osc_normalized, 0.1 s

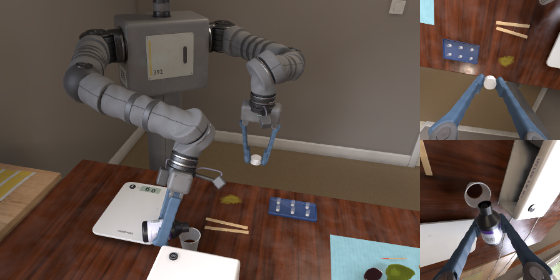R 723 -259 64, 21 -41 -89, 90 -26 34, 40. L 617 57 130, 0 0 -100, -61 -80 0, 28. Camera 1304 -437 656, -78 39 -49, 44 90 3

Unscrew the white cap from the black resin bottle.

[0.000, 0.000, 0.000, 0.000, 0.000, 0.000, 0.52, 0.000, 0.000, 0.000, 0.000, 0.000, 0.000, 0.71]
